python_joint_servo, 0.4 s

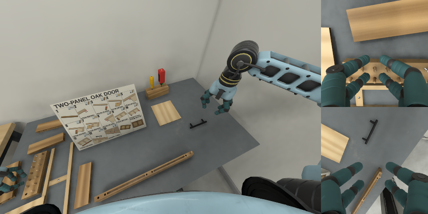R joints 100 70 -90 121 -82 97 6, 399 -266 302, 0 0 -100, -70 -71 0, 38, tips 19 -28 131, 19 27 131, -19 27 131, -19 -28 131. L joints 74 102 -113 79 -77 53 -12, 239 653 61, 0 0 -100, 96 29 0, 15, tips 19 16 131, 19 -15 131, -19 -16 131, -19 16 131. Torso joints 773. Base. Camera 127 -7 667, 62 -7 -78, -10 -99 0
right.servo_j([1.752, 1.228, -1.566, 2.116, -1.433, 1.687, 0.103])
right.gripper.move(0.038)
right.move_thumb(0.019, -0.028, 0.131)
right.move_index(0.019, 0.027, 0.131)
right.move_middle(-0.019, 0.027, 0.131)
right.move_ring(-0.019, -0.028, 0.131)
left.servo_j([1.285, 1.787, -1.967, 1.374, -1.347, 0.925, -0.205])
left.gripper.move(0.015)
left.move_thumb(0.019, 0.016, 0.131)
left.move_index(0.019, -0.015, 0.131)
left.move_middle(-0.019, -0.016, 0.131)
left.move_ring(-0.019, 0.016, 0.131)
torso.move(0.773)
base.move(0.000, 0.000, 0.000)

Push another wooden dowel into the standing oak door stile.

right.servo_j([1.752, 1.227, -1.566, 2.116, -1.433, 1.687, 0.103])
right.gripper.move(0.039)
right.move_index(0.019, 0.028, 0.131)
right.move_middle(-0.019, 0.028, 0.131)
left.servo_j([1.273, 1.737, -2.009, 1.329, -1.304, 0.878, -0.220])
left.move_index(0.019, -0.016, 0.131)
left.move_ring(-0.019, 0.016, 0.132)
